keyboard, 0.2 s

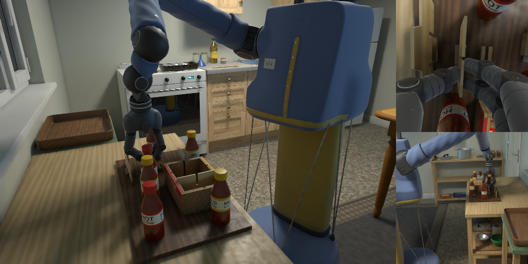R -173 366 763, -4 98 22, 93 -4 36, 0, tips 0 -12 176, 15 10 178, -15 9 178. Base. Camera 443, -1 35 94, 100 3 0

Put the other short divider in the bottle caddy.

> r6
